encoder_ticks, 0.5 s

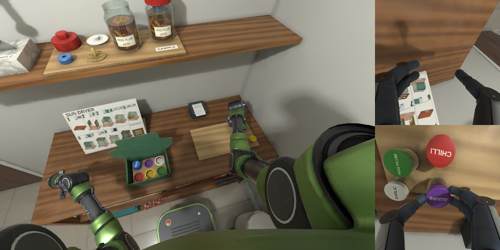R joints 22 22 66 -32 -62 -112, 608 -481 88, 14 3 -99, -20 98 0, 38, tips 0 -28 145, 12 28 147, -12 28 146. L joints 32 -8 102 -52 -44 -95, 462 541 139, 45 35 -82, -2 92 38, 66, tips 0 42 145, 12 -41 147, -12 -41 147. Torso joints 745. Base. Camera 103 -18 939, 54 -14 -83, -25 -97 0
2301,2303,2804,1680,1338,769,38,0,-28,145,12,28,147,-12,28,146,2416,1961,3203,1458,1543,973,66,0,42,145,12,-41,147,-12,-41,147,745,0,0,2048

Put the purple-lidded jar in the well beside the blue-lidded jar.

2208,2185,3082,1688,1176,727,24,0,-18,143,12,20,145,-12,19,144,2416,1961,3203,1458,1543,972,67,0,42,145,12,-41,147,-12,-41,147,745,0,0,2048
